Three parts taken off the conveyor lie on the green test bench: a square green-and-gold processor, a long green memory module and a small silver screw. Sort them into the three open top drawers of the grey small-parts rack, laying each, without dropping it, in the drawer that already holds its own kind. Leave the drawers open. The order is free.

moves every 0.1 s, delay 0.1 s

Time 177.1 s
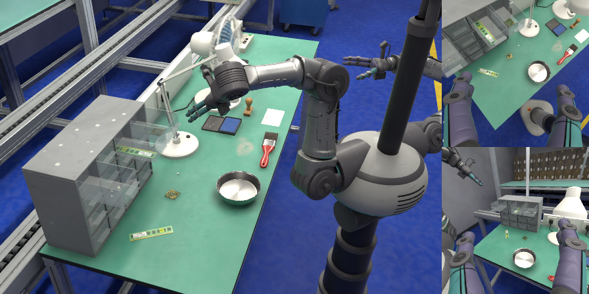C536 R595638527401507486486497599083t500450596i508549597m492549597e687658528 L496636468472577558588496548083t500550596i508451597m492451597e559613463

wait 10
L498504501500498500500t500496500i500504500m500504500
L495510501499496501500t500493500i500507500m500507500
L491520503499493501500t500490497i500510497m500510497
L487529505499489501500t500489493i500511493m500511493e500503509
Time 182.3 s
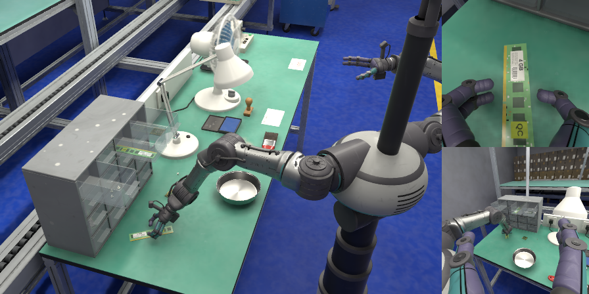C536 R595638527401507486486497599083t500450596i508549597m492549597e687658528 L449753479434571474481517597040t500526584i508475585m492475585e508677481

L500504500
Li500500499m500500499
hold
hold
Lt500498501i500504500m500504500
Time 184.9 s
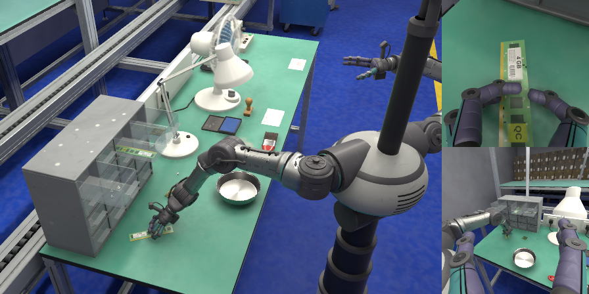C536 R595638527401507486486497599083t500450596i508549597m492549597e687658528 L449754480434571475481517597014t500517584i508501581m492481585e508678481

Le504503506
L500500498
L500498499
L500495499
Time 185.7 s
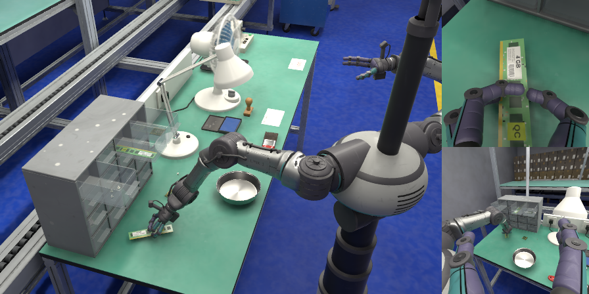C536 R595638527401507486486497599083t500450596i508549597m492549597e687659528 L450750479434571475481517597014t500516584i508501582m492481586e509674484

L517475501499505498500i500499501
L521465502498507498500
L523458504497509497500
L524454505497510496500
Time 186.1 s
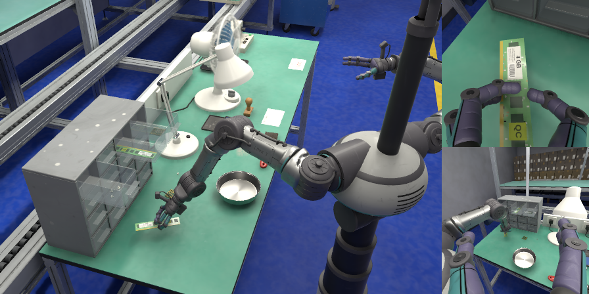C536 R595638527401507486486497599083t500450596i508549597m492549597e687659528 L457738480434572479490519598015t500517585i508499583m492482586e515656488

L525453505497511496500
L525454505497511496500
L525454505497511496500
L524454505497511497500
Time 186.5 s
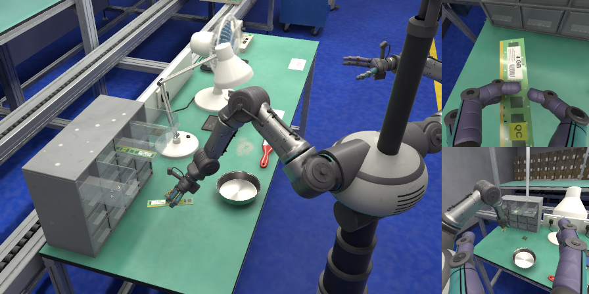C536 R595638527401507486486497599083t500450596i508549597m492549597e687659528 L468717483436575487508524597015t500517585i508499583m492482585e527635486

L524454506497510497500
L523454506497510496500
L523454507497511496500
L518453509497512496500
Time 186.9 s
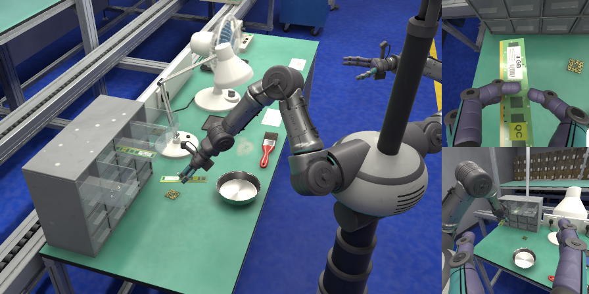C536 R595638527401507486486497599083t500450596i508549597m492549597e687659528 L479697485438578494525527593015t500517585i508499583m492482585e551627490

L511453513497513495500
L499459517496513495500e512495495
L485467520496512496500
L470478523497510496500
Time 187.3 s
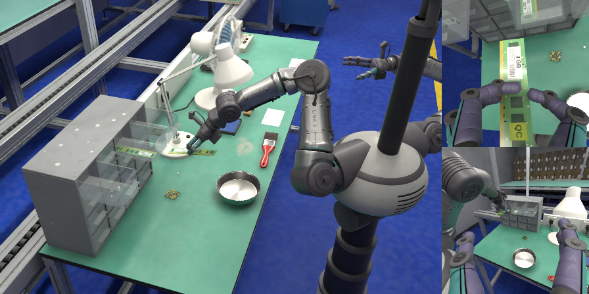C536 R595638527401507486486497599083t500450596i508549597m492549597e687658528 L481678492442582501544530585015t500517585i508499583m492482585e558626489

L460489525498509497500
L455496525498508497500
L453498524499507498500
L456499522499506499500t500494497
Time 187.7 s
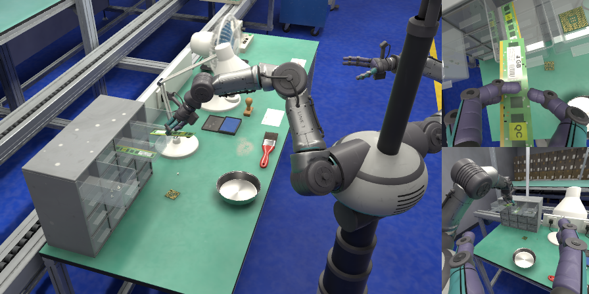C536 R595638527401507486486497599083t500450596i508549597m492549597e687659528 L464673503448585505556530577015t500517585i508499583m492482585e538632490

L461499519499505499500
L470499515500504499500t500495497m500508497
L481499510500503500500
L491498505
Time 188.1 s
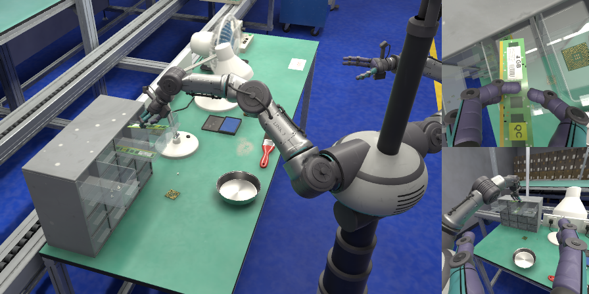C536 R595638527401507486486497599083t500450596i508549597m492549597e687659528 L448674510450586507561530573015t500517585i508499583m492482586e521643487

L497499502
L500499501
hold
hold
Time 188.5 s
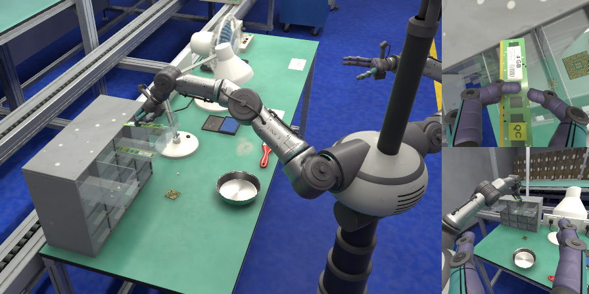C536 R595638527401507486486497599083t500450596i508549597m492549597e687658528 L447673511449586507562530572015t500517584i508499583m492482586e519644486

hold
L500502499499502499500
L499505498497504497500
L498509497494506497500
L497513497492507497500
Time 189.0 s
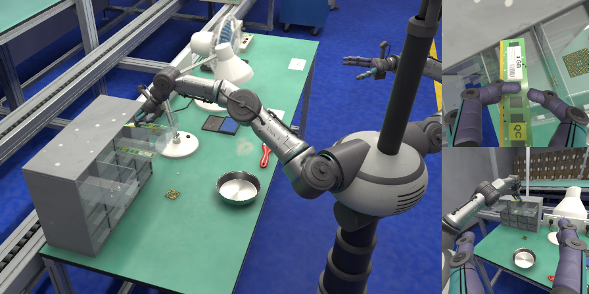C536 R595638527401507486486497599083t500450596i508549597m492549597e687659528 L447675510452588506566531569015t500517584i508499583m492482586e517646485

L493516500493507502500
L487518502495507507500
L486518504495507509500
L487518503495505509500
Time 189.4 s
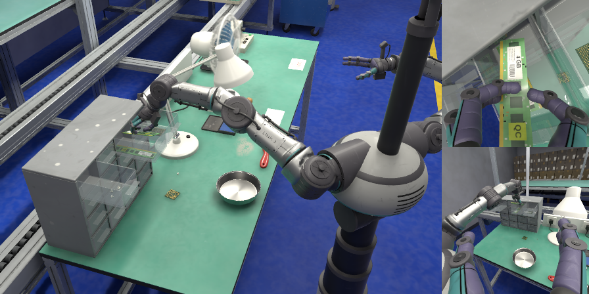C536 R595638527401507486486497599083t500450596i508549597m492549597e687659528 L443682510448585503571541558015t500517584i508499583m492482586e515652486

L492517501496500509500
L497515501497496508500
L499512501502498506500e510505513
L499509501508502503500
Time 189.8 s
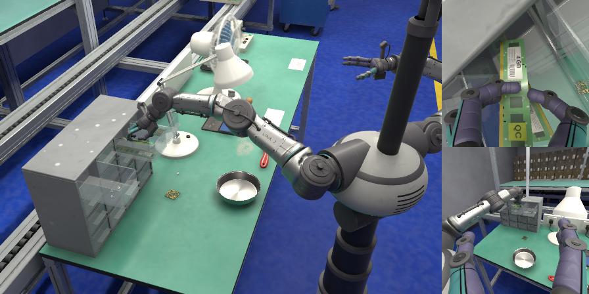C536 R595638527401507486486497599083t500450596i508549597m492549597e687659528 L439690511438578499565552555015t500517584i508499583m492482586e518656491

L500506501508503502500
L500504501506502501500
L500502501
L500501500501501500500
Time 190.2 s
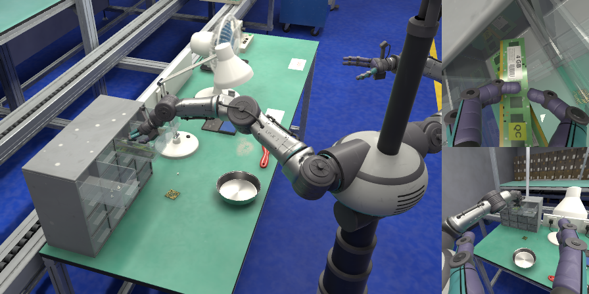C536 R595638527401507486486497599083t500450596i508549597m492549597e687658528 L439692512436576509565548559015t500517584i508499583m492482586e519654491

hold
hold
Lt500496498m500506498
Lt500499499m500502499
Lt500501500m500499500
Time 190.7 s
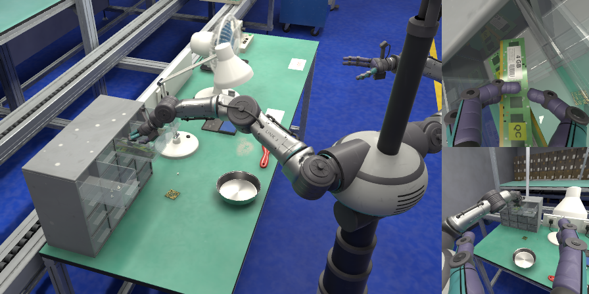C536 R595638527401507486486497599083t500450596i508549597m492549597e687659528 L439692512436576509566548558015t500517584i508499583m492482586e519653491

Li500499500
Lt500501500i500498500m500498500
Lt500503500i500492501m500496500
Lt500505500i500485502m500494500
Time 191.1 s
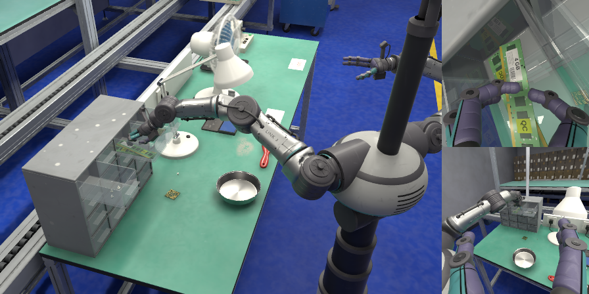C536 R595638527401507486486497599083t500450596i508549597m492549597e687659528 L439692512436576509566548558017t500518584i508498583m492481586e519653491

Lt500506500i500482502m500493500
Lt500503500m500495499
Li500491500m500498499
Lm500501499
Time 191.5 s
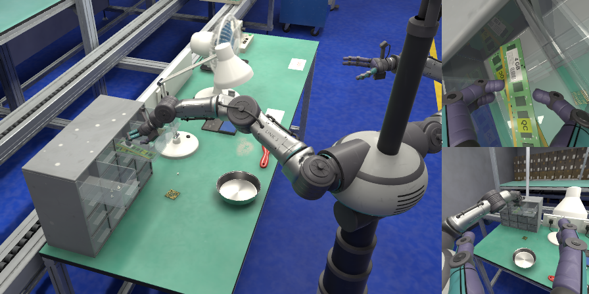C536 R595638527401507486486497599083t500450596i508549597m492549597e687659528 L439692512436576509566548558033t500523584i508481585m492475585e519653491

hold
L501499500
L502494499m500502500
L503489498m500502500
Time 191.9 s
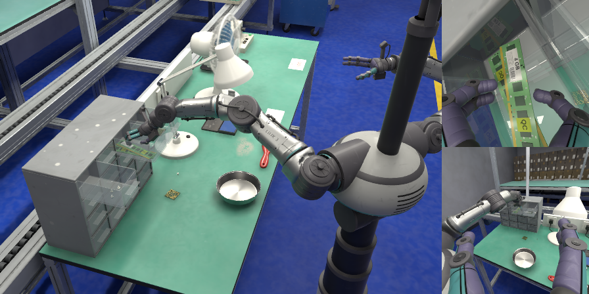C536 R595638527401507486486497599083t500450596i508549597m492549597e687659528 L440691512436576509566548558034t500523584i508478585m492476585e520652491

L506481496m500503500
L509474495m500502500
L513471494501500500500
L517471494502500500500
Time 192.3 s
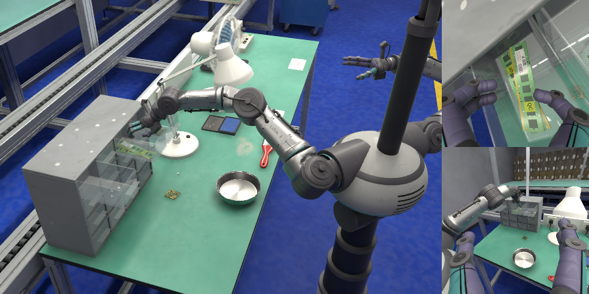C536 R595638527401507486486497599083t500450596i508549597m492549597e687658528 L443681510436576510566548558033t500523584i508478585m492478585e525645491

L527477494504500499500
L538484494507501498500
L544490494509501498500
L545496495509501498500
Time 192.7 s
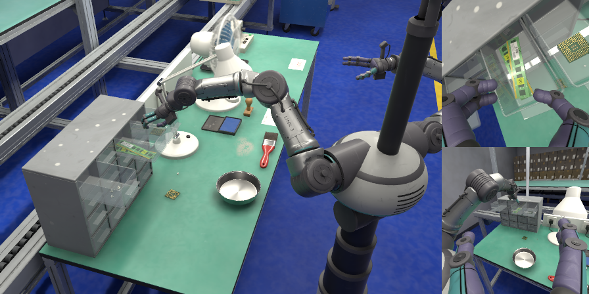C536 R595638527401507486486497599083t500450596i508549597m492549597e687658528 L459673508438576518567540562033t500523584i508478585m492478585e539631490

L539510497508500498500
L532524500508498498500e513483483
L523537503506498498500e494487480
L515547504505498498500e473494478
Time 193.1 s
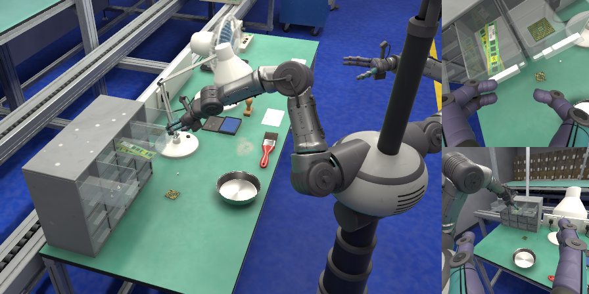C536 R595638527401507486486497599083t500450596i508549597m492549597e687659528 L473683508439575526567531567033t500523584i508478585m492478585e545623482

L509551505503497499500e459503480
L505550506503497500500e453514486
L503550507503497500500e454524493
L502550507503497500500
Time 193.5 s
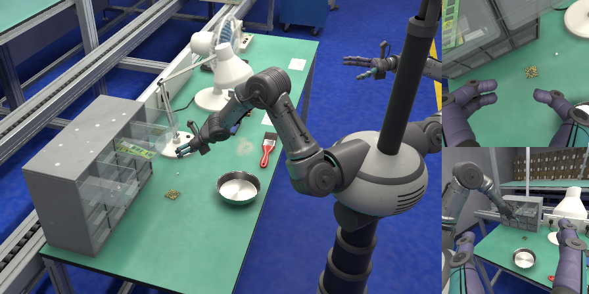C536 R595638527401507486486497599083t500450596i508549597m492549597e687658528 L476705511439574527564527572033t500523584i508478585m492478585e526628476

L501550506503496500500
L499550507503496500500
L496550509503497500500
L493549511504497499500
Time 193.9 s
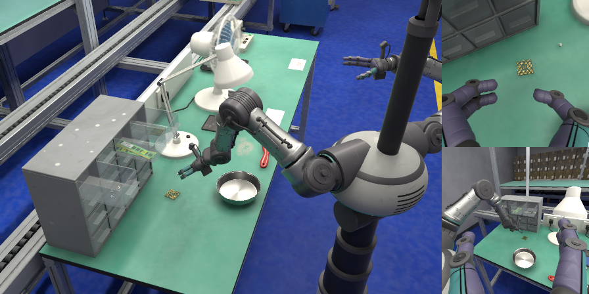C536 R595638527401507486486497599083t500450596i508549597m492549597e687658528 L476728514437573527560524576033t500523584i508478585m492478585e514646480

L487542514505497499500
L481534517505497499500
L477524518505498499500
L475515517505498499500
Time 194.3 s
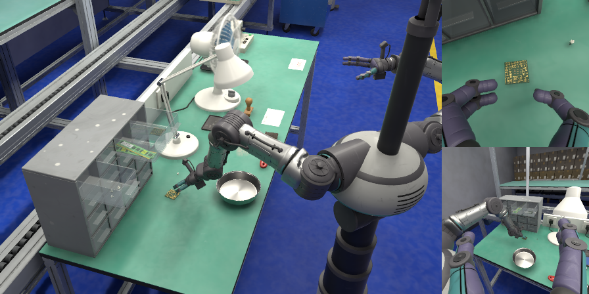C536 R595638527401507486486497599083t500450596i508549597m492549597e687658528 L468743521437572530557517580033t500523584i508478585m492478585e511664485

L480509513504499500500
L488505508503499500500
L494501504
hold
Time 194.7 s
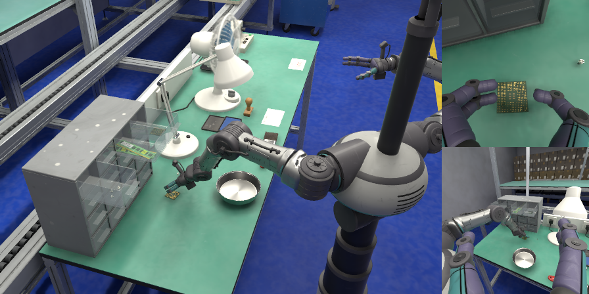C536 R595638527401507486486497599083t500450596i508549597m492549597e687658528 L462746525437571532556513582033t500523584i508478585m492478585e512671487

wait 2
L500500500
Lt500502500i500498500m500498500
L497504500t500506500i500494500m500495500
L494508500500501500500t500507501i500494501m500494501
L493511500
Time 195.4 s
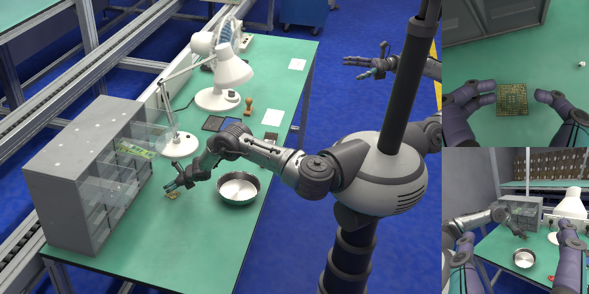C536 R595638527401507486486497599083t500450596i508549597m492549597e687659528 L461747525437571532556513582039t500526584i508475585m492476585e512674487

L493512499
L495511499t500501500
L498509500500501501500t500500499
L500507500
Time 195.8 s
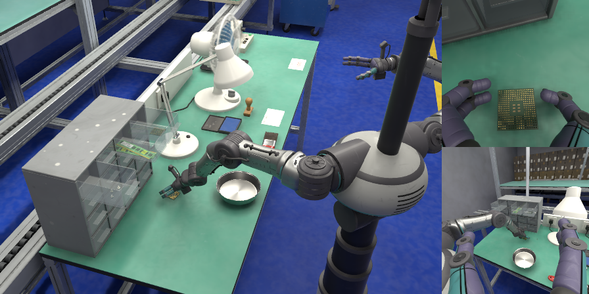C536 R595638527401507486486497599083t500450596i508549597m492549597e687659528 L458752525437571532557513581046t500530585i508472586m492472586e513681487

L500504500
hold
hold
Lt500497500i500501499m500501499
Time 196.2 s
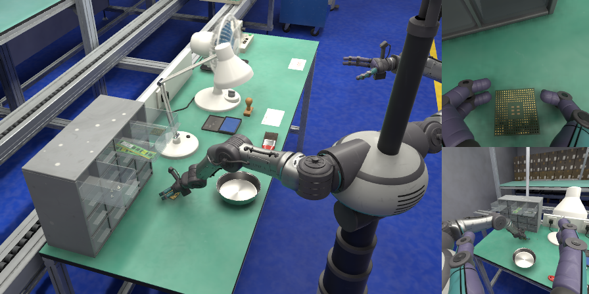C536 R595638527401507486486497599083t500450596i508549597m492549597e687658528 L458754525437570533557513581045t500529584i508472586m492472586e513682487

L500502499t500495500i500504499m500504499
Lt500496500i500502500m500502500
Lt500493499i500504499m500504499
Lt500490498i500506498m500506498
L500501499t500490499i500507498m500507498
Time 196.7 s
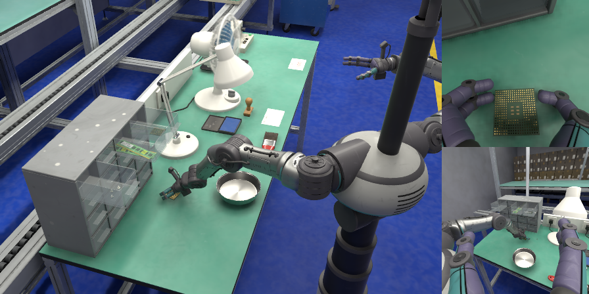C536 R595638527401507486486497599083t500450596i508549597m492549597e687659528 L458754525437570533557513581036t500524583i508477584m492476584e513682487

Li500505499
L502501498498499498500i500502500
L503502496497499494500t500496499m500505499
L507503494495500490500t500498500i500498501m500504500
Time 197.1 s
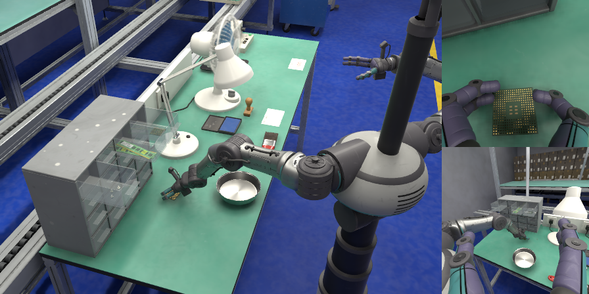C536 R595638527401507486486497599083t500450596i508549597m492549597e687658528 L459754525440573531557513581032t500521583i508481583m492475584e514681489

L509503493493500487500t500499500i500497501m500503500
L510501494492500485500t500501500
L511501494491500485500i500497500m500503500
L511501493491500484500i500498500m500502500
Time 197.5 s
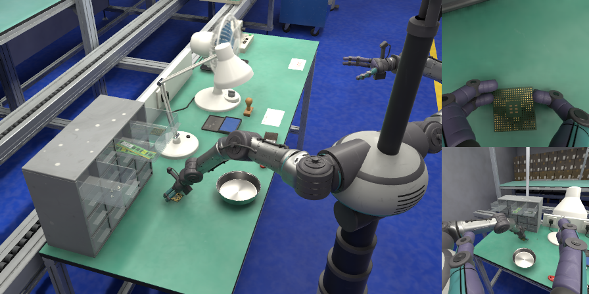C536 R595638527401507486486497599083t500450596i508549597m492549597e687659528 L463754522457587522560510580034t500522583i508478584m492475584e521682495

L511501493491499484500
L510502493491499485500i500499500
L510502493492500486500
L508502494494500489500t500500501
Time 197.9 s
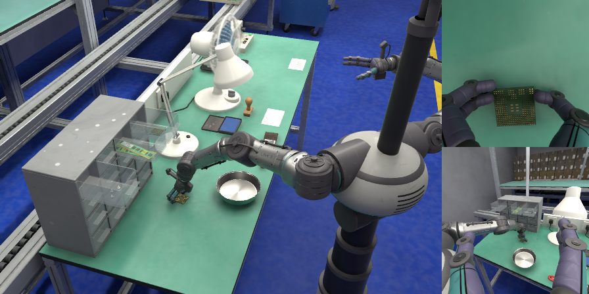C536 R595638527401507486486497599083t500450596i508549597m492549597e687659528 L468755519478597510561506579035t500523583i508477584m492475584e520685494

L505502496496500493500m500501501
hold
hold
hold
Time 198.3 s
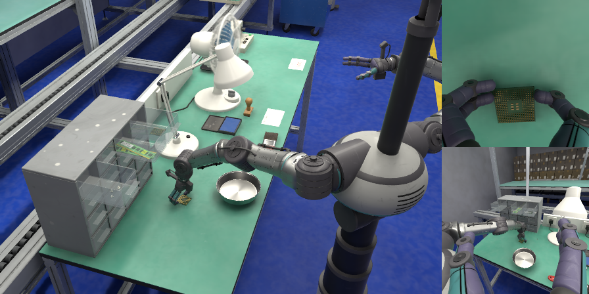C536 R595638527401507486486497599083t500450596i508549597m492549597e687658528 L469755518484599506562505579035t500523583i508477584m492475584e519686492

Lt500498500i500501500m500504500
Lt500494499i500504499m500506499
Lt500491497i500507498m500509498
hold
Lt500493498m500509498
Li500502500m500510498
L500500499t500493498
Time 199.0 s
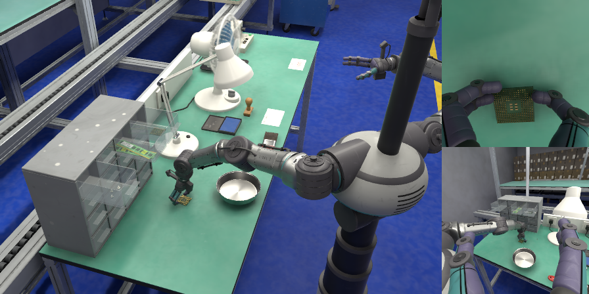C536 R595638527401507486486497599083t500450596i508549597m492549597e687658528 L469755518484599506562505579030t500521583i508483582m492475584e519686492

L500498499t500495499i500499501m500509499
L500495499t500497499i500498501m500507499
L499493500t500498499i500497501m500506499
L500493500501500501500t500498499i500497501
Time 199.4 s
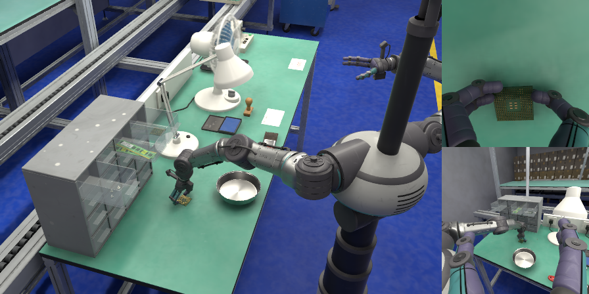C536 R595638527401507486486497599083t500450596i508549597m492549597e687658528 L469754518484599506561505579030t500521583i508483583m492475585e520684493

L502495500502501503500m500506499
L504495500505502506500
L507493500508503510500
L509493499508504512500
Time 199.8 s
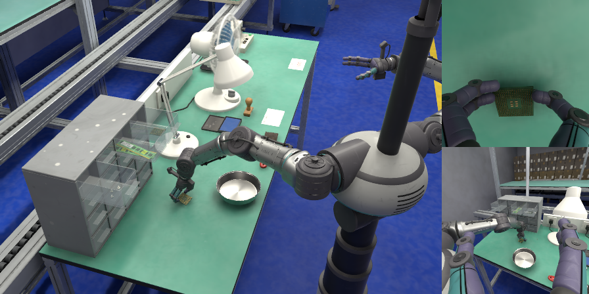C536 R595638527401507486486497599083t500450596i508549597m492549597e687658528 L470751518477597512563505578031t500521583i508480584m492476585e523675498

L508495496508504512500
L509498495506503510500
L512499495503503507500e455482450
L508490501504504508500e455493440
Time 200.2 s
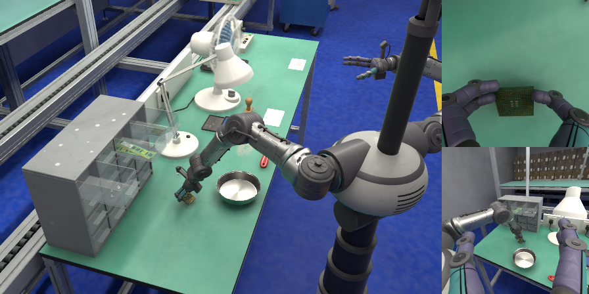C536 R595638527401507486486497599083t500450596i508549597m492549597e687658528 L475750517463590523565507575032t500521583i508480584m492476585e512664486

L503482505506504510500e473498455
L504478504507504510500e489492476
L507468503507505511500e498479486
L507458502506505511500e502470487
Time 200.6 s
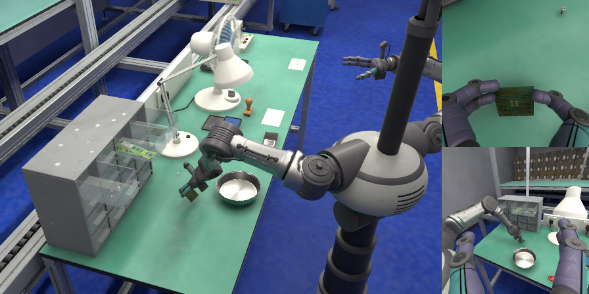C536 R595638527401507486486497599083t500450596i508549597m492549597e687659528 L477741518453582533569511572032t500521583i508480584m492476585e505659473

L506452502504505508500e509462492
L504450502501505505500e516457496
L502449502499505503500m500505499e525454501
L501448503499504502500e534454506
